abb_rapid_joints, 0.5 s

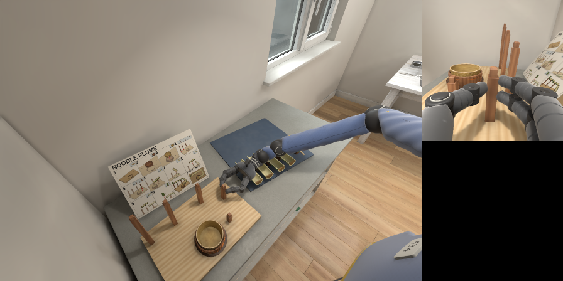R joints 51 53 -87 101 -9 40 136, 655 -49 884, -3 100 -9, 100 3 2, 15, tips 0 -20 176, 15 18 178, -15 18 178. Torso joints 760. Base. Camera 279 275 1678, 59 -41 -69, -62 -78 -7
MoveAbsJ [51.1,53.4,-86.8,100.7,-9.1,40.4,136.4], vmax, fine, tool0;
g_MoveTo 15.3;
Set_thumb [0.0,-19.8,176.1];
Set_index [15.2,18.3,177.8];
Set_middle [-15.2,17.8,178.1];
Set_torso [760.1];
Set_base [0.0,0.0,0.0];

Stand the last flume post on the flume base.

MoveAbsJ [51.1,53.4,-86.9,100.8,-9.2,40.4,136.4], vmax, fine, tool0;
g_MoveTo 34.7;
Set_thumb [0.0,-31.1,176.2];
Set_index [15.2,29.5,177.9];
Set_middle [-15.2,30.1,178.3];
Set_base [0.0,-0.1,0.0];
